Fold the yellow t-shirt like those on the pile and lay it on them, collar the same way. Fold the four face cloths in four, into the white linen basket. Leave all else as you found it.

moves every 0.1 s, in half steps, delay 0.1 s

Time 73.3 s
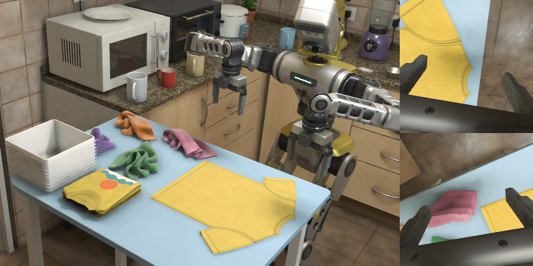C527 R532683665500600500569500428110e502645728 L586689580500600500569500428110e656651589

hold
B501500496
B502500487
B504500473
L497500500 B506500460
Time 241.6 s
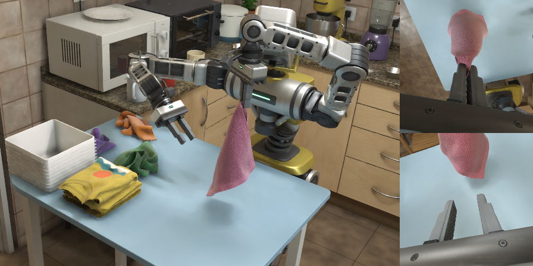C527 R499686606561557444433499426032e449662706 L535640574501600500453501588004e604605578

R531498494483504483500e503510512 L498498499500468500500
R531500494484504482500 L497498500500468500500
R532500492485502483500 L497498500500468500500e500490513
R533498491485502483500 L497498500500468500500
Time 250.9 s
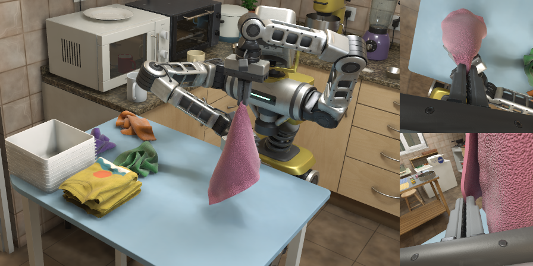C527 R549683572541508409409500459003e465650648 L534639574500600500410500544004e603601583

hold
hold
hold
hold
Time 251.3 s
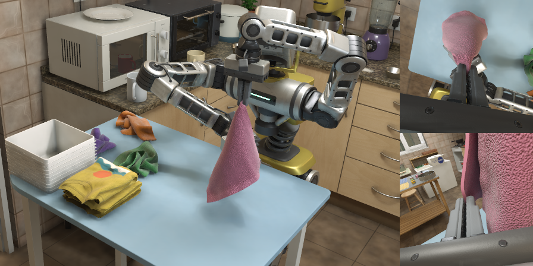C527 R549683572541508409409500459003e465650648 L534639574500600500410500544004e603601583

hold
hold
hold
hold
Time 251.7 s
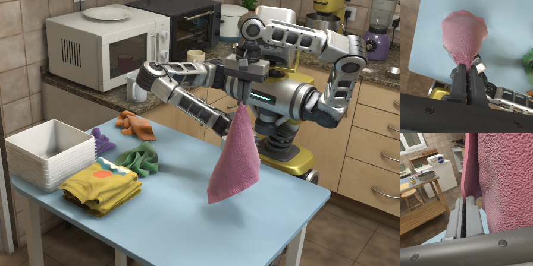C527 R549683572541508409409500459003e465650648 L534639574500600500410500544004e603601583

hold
hold
hold
hold
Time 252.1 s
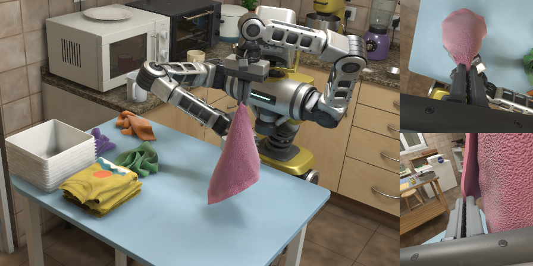C527 R549683572541508409409500459003e465650648 L534639574500600500410500544004e603601583

hold
hold
hold
hold
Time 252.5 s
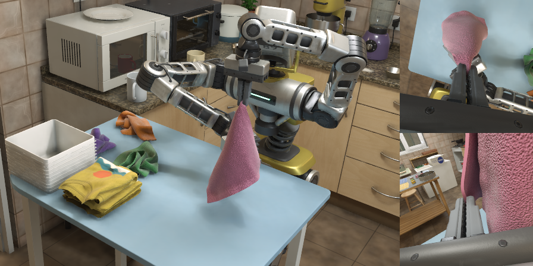C527 R549683572541508409409500459003e465650648 L534639574500600500410500544004e603601583

hold
hold
hold
hold
hold
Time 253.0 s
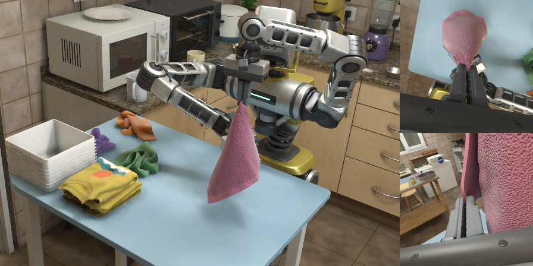C527 R549683572541508409409500459003e465650648 L534639574500600500410500544004e603601583

hold
hold
hold
hold
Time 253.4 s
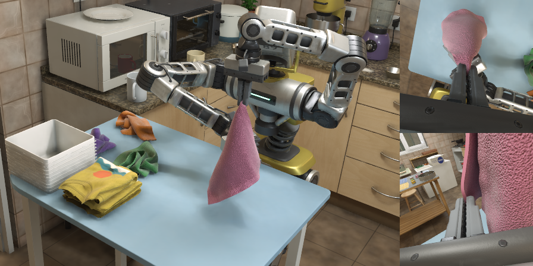C527 R549683572541508409409500459003e465650648 L534639574500600500410500544004e603601583

hold
hold
hold
hold
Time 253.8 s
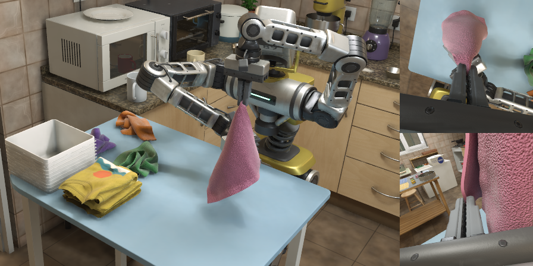C527 R549683572541508409409500459003e465650648 L534639574500600500410500544004e603601583

hold
hold
hold
hold
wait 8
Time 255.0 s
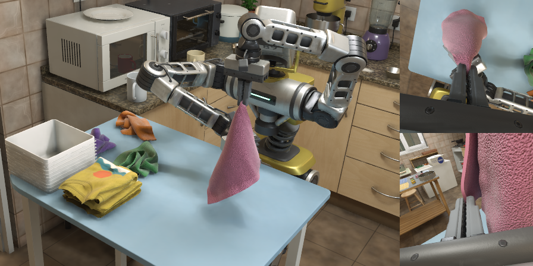C527 R549683572541508409409500459003e465650648 L534639574500600500410500544004e603601583

hold
hold
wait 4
Re496516502
Re491532505
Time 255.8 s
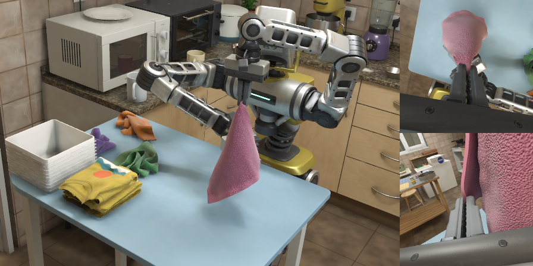C527 R549683572541508409409500459003e465650648 L534639574500600500410500544004e603601583

R500500500503502500500e491532505 L498500499500496500500
R500496500506504499500e495518503 L498502496500490500500
R502494501508506499500 L498506493501482498500
R502494504511508499500 L498508490501474498500
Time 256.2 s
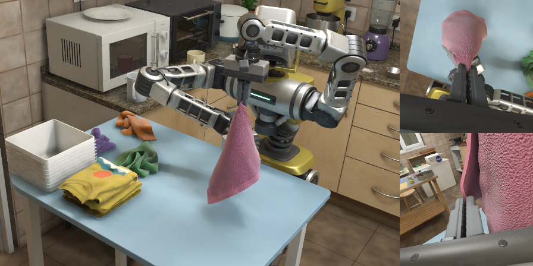C527 R549683572539511409408501461003e464655648 L533639574500600500408500540004e603601583

R503490505514510498500 L497510488501470498500e492494507
R501490506516512500500 L496510486501468498500
R501490506516512500500 L496508486501468498500
R502490504517512498500 L496510486501468498500
